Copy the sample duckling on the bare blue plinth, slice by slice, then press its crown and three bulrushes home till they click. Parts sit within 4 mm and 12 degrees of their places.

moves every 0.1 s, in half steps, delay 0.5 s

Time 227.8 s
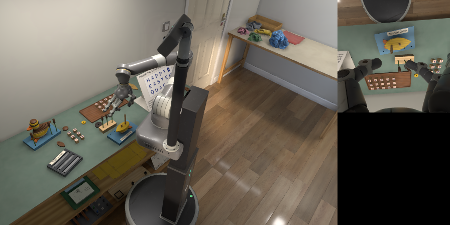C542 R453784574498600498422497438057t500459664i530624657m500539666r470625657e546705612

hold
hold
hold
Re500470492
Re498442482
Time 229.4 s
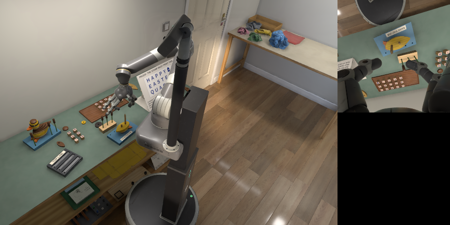C542 R453784574498600499413498450057t500459664i530624657m500539666r470625657e544682602

Re479454458
Re479456458
Re476458458
Re475460457
Re473464458
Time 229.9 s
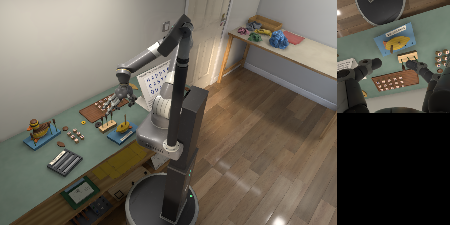C542 R453784574498600499413498450057t500459664i530624657m500539666r470625657e539666592

Re473466458
Re473468458
Re473472458
Re482482472
hold
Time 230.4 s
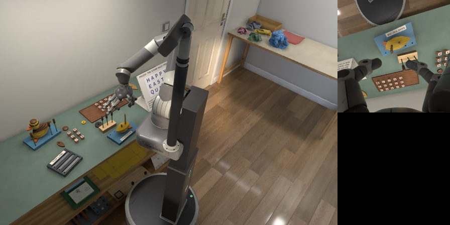C542 R453784574498600498413497450057t500459664i530624657m500539666r470625657e532654580

hold
hold
B494500500
B483500500
B470500500
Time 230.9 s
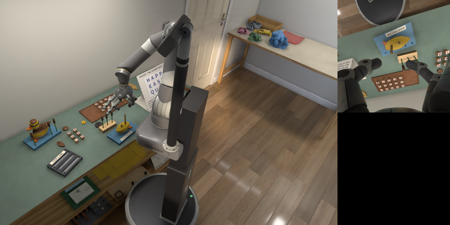C542 R453784574498600498413497450057t500459664i530624657m500539666r470625657e526646570

B459500500
B450500500
B444500501
B439500501
B437500501
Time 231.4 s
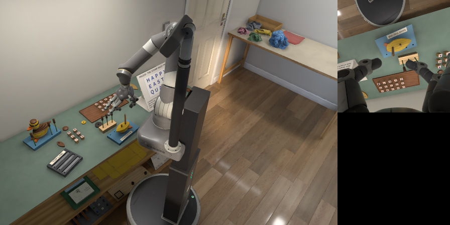C542 R457784572498600498413498450057t500459664i530624657m500539666r470625657e529646569

B437500500
B440500500
B445500501
B453500501
B463500500
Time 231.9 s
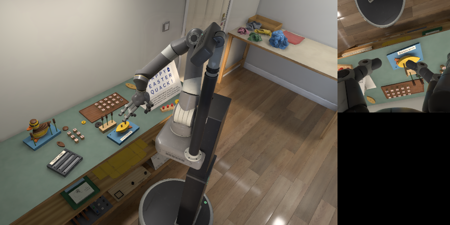C542 R485784559498600498414497450057t500459664i530624657m500539666r470625657e554646557

B474500500
R496500502499502499500 B486500500
B496500498
B501500491
B501500480
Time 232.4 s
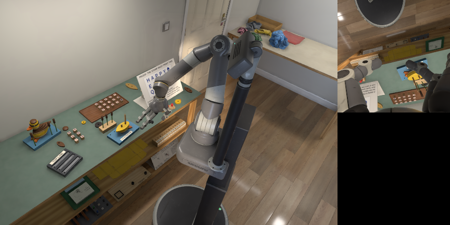C542 R512784547498600498414497450057t500459664i530624657m500539666r470625657e582646544

R503500500 B500500469
B500500460
B500500451
B500500443
R501500501 B500500436
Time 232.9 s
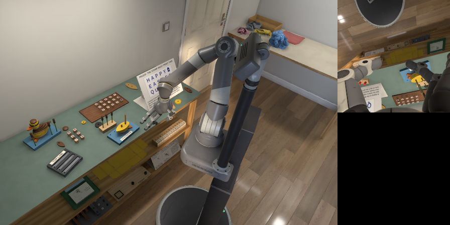C542 R517784546498600498412497452057t500459664i530624657m500539666r470625657e589646541

B500500431
B500500426
B500500423
B500500422
B500500422
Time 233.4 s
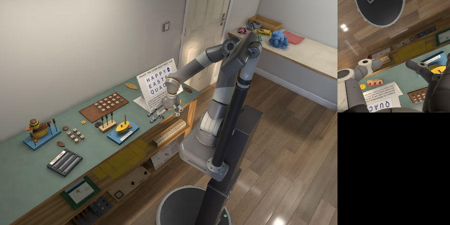C542 R529784559498600498405497469057t500459664i530624657m500539666r470625657e598646541

B500500423
R500500500 B500500425
B500500429
B500500435
B500500442
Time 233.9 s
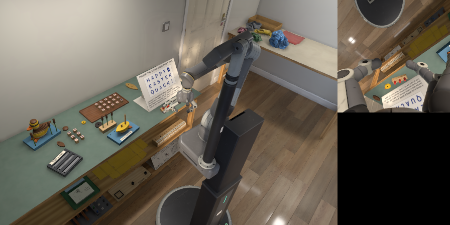C542 R553784575497600499400497497057t500459664i530624657m500539666r470625657e614646538

B500500450
B500500458
B500500467
B500500478
R497500500 B500500489
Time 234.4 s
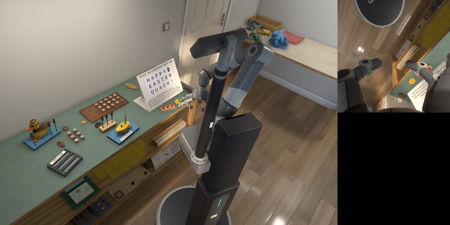C542 R579784583497600500403497524057t500459664i530624657m500539666r470625657e627646531

B503500497
B511500500
B522500501
B534500502
B544500502
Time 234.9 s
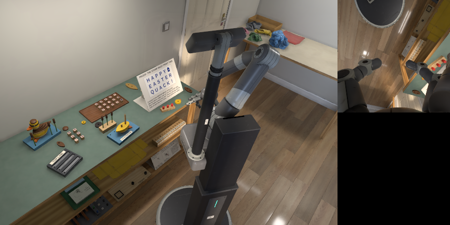C542 R591784585497600500407497536057t500459664i530624657m500539666r470625657e634646526

B552500502
B558500502
B563500502
B564500502
B564500502
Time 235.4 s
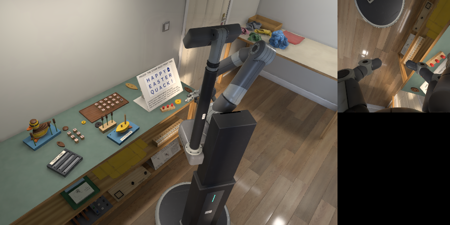C542 R588784596497600500407497536057t500459664i530624657m500539666r470625657e631646535

B562500502
B558500502
B550500501
B542500501
B532500501
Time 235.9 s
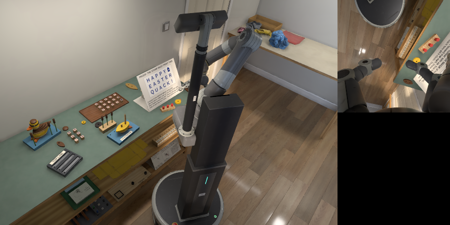C542 R579784628497600500407497536057t500459664i530624657m500539666r470625657e623646566

B520500501
B509500500
hold
hold
hold
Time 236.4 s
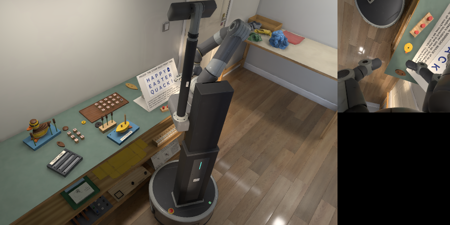C542 R571784655497600500406497535057t500459664i530624657m500539666r470625657e615646595

hold
R480490509500508500500t500503495m500495494
R459480519499516501500t500504497m500496499r500499501
R441472530497524500500t500508498i500496504m500488497r500495504
R430466536496530502500t500502497i500501500m500499497r500501500
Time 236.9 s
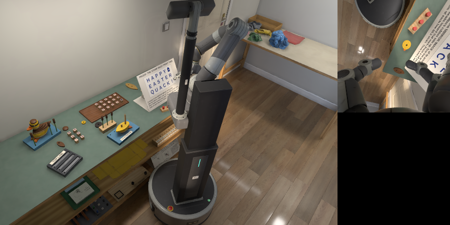C542 R570784658497600500406497535057t500459664i530624657m500539666r470625657e613646600

R420460540497532503500t500502501i500498502m500495497r500499501
R415460543497534503500t500496501i500501499m500504497r500503498
R412462543497536503500t500499500i500501499m500501498
R411466545499536504500t500499498i500504496m500504499e467508543
R412474543499536504500
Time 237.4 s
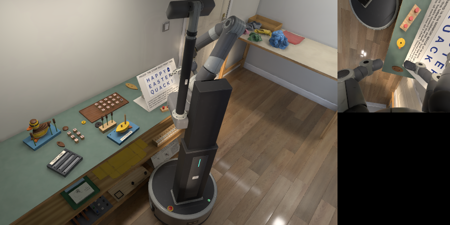C542 R560779663497600499412498548044t500465661i530623658m500531663r470622659e609645604

R413482545499536504500
R412488543499536504500i500504496
R412490543499536504500t500500499
R412492543500536506500
R413496545500536506500e457526548
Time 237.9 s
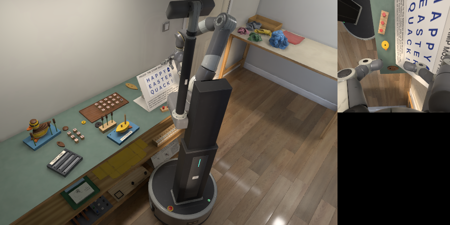C542 R536769675494600498434498575047t500464659i530622660m500533659r470625657e598646615

R412498543502536504500e455528548
R412500543502534504500
R412502543502536504500
R413508545503536503500
R416526542503534500500
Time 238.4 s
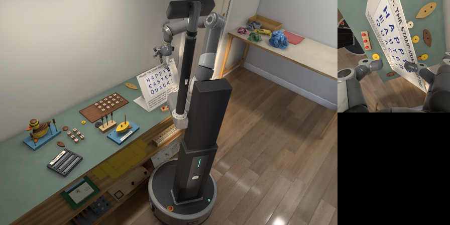C542 R512766687490600499464498593048t500464658i530621660m500535660r470625657e586651629

R422546539501532501500
R432568534503528503500
R444584530504524501500e447558538
R450590527504520501500
R451592525501520501500
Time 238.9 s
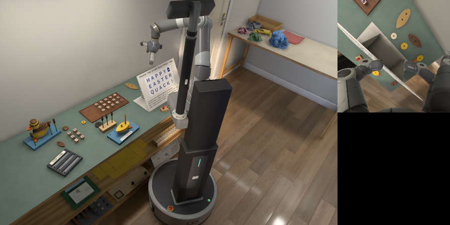C542 R488767699489599502498498600048t500464658i530621660m500535660r470625657e570659642

R453594524501520501500
R454594525504520501500
R454592525504518501500
R454592525501518501500e447582515
R458586524501518501500e455582512
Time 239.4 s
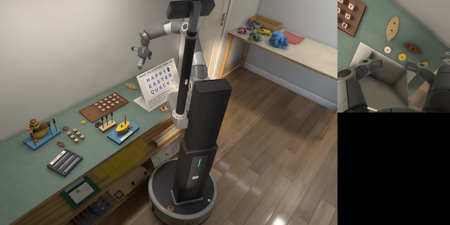C542 R470788708490599505523498597048t500464658i530621660m500535660r470625657e552675653

R461576521504516501500e458574507
R469562518504512501500
R476550513503510503500
R485536510501508501500
R490522507501504501500
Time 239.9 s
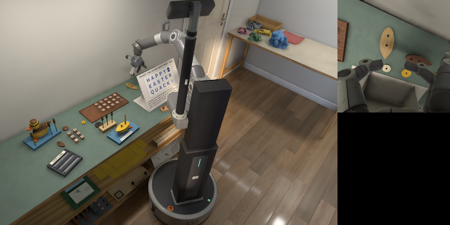C542 R457814714491599506541498591048t500464658i530621660m500535660r470625657e536696658

R496510504
hold
hold
R481518482500502500500
R464536468503504500500
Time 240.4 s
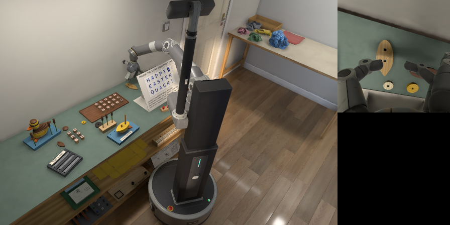C542 R450828718492599508551497586048t500464658i530621660m500535660r470625657e526713659

R472542474
R491532492
R501526501
R500524500499500501500
R499520499
